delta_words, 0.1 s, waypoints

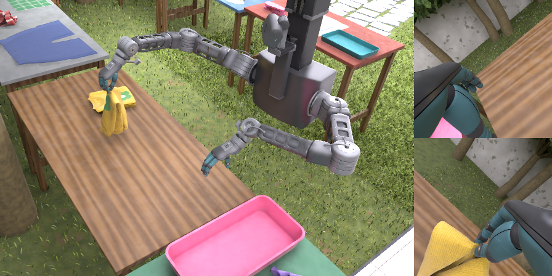R -393 1032 1579, -11 99 3, -72 -6 -69, 0, tips 16 42 124, 22 55 127, 2 49 125, -13 47 122. L 106 1114 1170, -15 99 -8, 88 17 44, 96, tips 15 10 124, 21 -104 124, 4 -105 125, -13 -105 121. Base. Camera 1335, 4 63 77, 100 -6 0

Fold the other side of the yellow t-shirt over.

R right 13 down 5 near 21 tipaway 1 ccw 1 tipright 2t506541474i496471485m504488493 L near 1t500500500i500500500m500500500r500501500 B500500500
